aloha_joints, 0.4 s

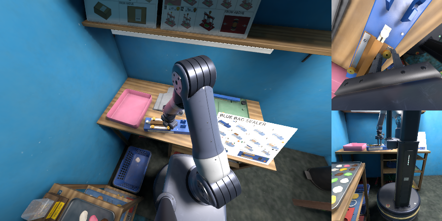R joints -38 49 105 0 25 -111, 357 235 867, 1 1 -100, -52 -85 -1, 30. Torso joints 591. Base. Head 14 56. Camera 10 172 1605, 54 14 -83, 24 -97 0
[-0.668, 0.861, 1.830, 0.005, 0.442, -1.932, 0.27, 0.591, 0.000, 0.000, 0.000, 0.245, 0.977]

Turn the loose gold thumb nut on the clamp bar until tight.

[-0.670, 0.862, 1.827, -0.004, 0.447, -2.860, 0.27, 0.591, 0.000, 0.000, 0.000, 0.244, 0.977]
